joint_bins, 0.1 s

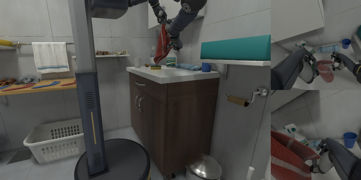R joints 44 33 -80 100 0 -29 124, 522 47 1033, 7 82 -57, 100 -8 0, 20, tips 17 22 107, 17 71 108, 6 43 74, -10 40 66, -21 39 59. L joints 101 38 -102 126 62 -83 115, 473 92 1202, -4 -20 -98, -93 -34 10, 0, tips 16 -39 107, 19 -50 108, 7 -45 62, -10 -43 56, -22 -42 51. Torso joints 901. Base. Camera -162 -812 1000, 38 89 -26, 91 -41 -3

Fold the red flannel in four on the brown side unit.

128 128 128 128 128 128 128 45 128 128 128 128 127 128 128 128 128 128 128 128 128 128 128 128 128 128 128 128 128 128 0 128 128 128 128 128 128 128 128 128 128 128 128 128 128 128 128 128 128 128
